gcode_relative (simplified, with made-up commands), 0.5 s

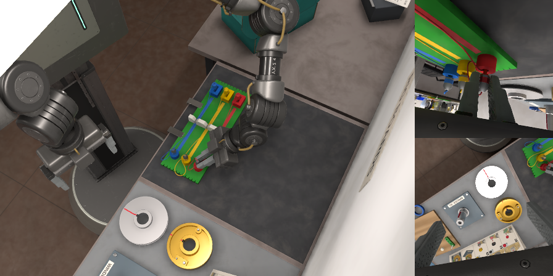R 372 -104 394, 0 0 -100, 0 100 0, 110. L 400 152 51, -36 -61 -70, 86 -51 0, 13. Base. Camera 799 -107 1166, -36 26 -90, 66 75 -5

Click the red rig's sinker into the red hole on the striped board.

T2 G91 G1 X-0.3 Y-0.1 Z-6.6 A0.0 B0.0 C0.0 S0.3
